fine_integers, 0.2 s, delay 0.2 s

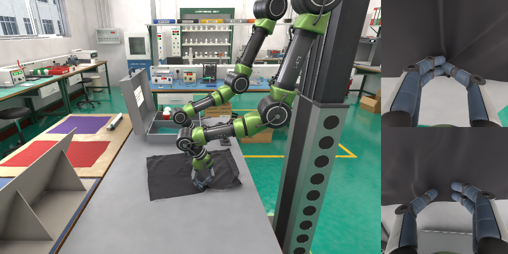R 451 -102 18, 0 0 -100, 98 21 0, 26, tips 0 -22 145, 12 21 146, -12 21 146. L 407 174 16, 0 0 -100, -99 -12 0, 0, tips 0 3 140, 12 -7 144, -12 -7 144. Base. Camera 449 1000 634, 1 -92 -39, -100 -1 -1
45148,-10166,1768,19795,24383,-17,2634,0,-2231,14506,1151,2113,14567,-1151,2114,14617,40669,17426,1610,-23508,20813,-55,0,0,303,13956,1151,-680,14374,-1151,-726,14382,0,0,0

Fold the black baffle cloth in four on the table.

45167,-10233,2906,19797,24384,-14,4613,0,-3169,14551,1151,3078,14620,-1152,3047,14669,40555,17486,1431,-23518,20820,-35,0,0,-1083,13128,1152,798,13642,-1151,875,13681,-2,16,3
